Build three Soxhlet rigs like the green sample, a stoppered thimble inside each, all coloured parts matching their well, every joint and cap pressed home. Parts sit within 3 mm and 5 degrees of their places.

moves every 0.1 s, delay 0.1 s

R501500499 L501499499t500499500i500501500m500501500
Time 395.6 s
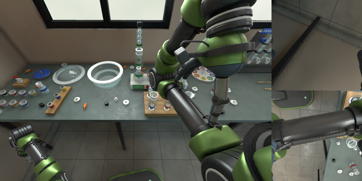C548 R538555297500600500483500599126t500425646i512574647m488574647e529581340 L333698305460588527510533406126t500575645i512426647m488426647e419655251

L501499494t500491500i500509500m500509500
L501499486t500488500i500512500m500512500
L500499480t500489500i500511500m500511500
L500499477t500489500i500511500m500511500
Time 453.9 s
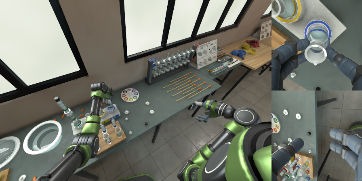C548 R589645335477591534551541425040t500471645i512528647m488528647e562658260 L445689388497600495542506591021t500520644i512481646m488482646e440640289

L499523498
L499521499500500500500
L499515499
hold
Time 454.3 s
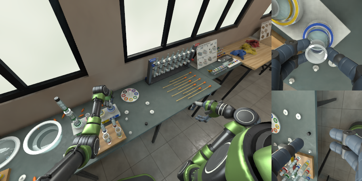C548 R589645335477591534551541425040t500471645i512528647m488528647e562658260 L445696388495600494542507590021t500521645i512482646m488483646e441640288

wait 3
Lt500490497i500509497m500508497
Lt500501500i500501500m500501500
Lt500501500i500499500m500499500
Lt500502500i500497500m500497500
Lt500503500i500496500m500496500
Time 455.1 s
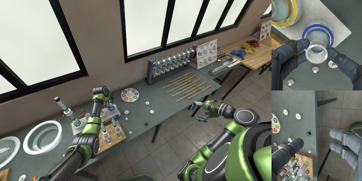C548 R589645335477591534551541425040t500471645i512528647m488528647e562658260 L445697388496600494542507590025t500523645i512481647m488482646e441640288

Lt500508500i500491500m500490500
Lt500510500i500488500m500488500
Lt500507500i500491500
hold
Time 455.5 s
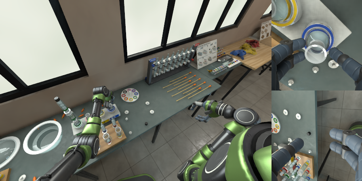C548 R589646335477591534551541425040t500471645i512528647m488528647e562658260 L445697388496600494542507590040t500530645i512473647m488473646e441640288

hold
L500498499t500501500
hold
L500493499
L499485498
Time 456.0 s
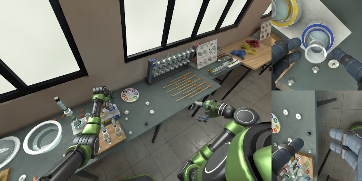C548 R589645335477591534551541425040t500471645i512528647m488528647e562658260 L445697388496600494542507590048t500533645i512468647m488468646e441640288

L499474497
L498465494501501499500
L496461484501501498500
L493463469501502498500
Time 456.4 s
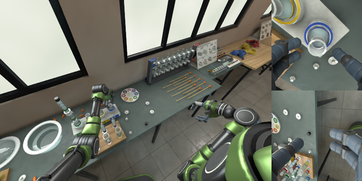C548 R589646335477591534551541425040t500471645i512528647m488528647e562658260 L445691388496600495542507590049t500534645i512468647m488468646e441640288

L489468451501503498500
L486475436501503498500
L484481425501503498500
L483486420
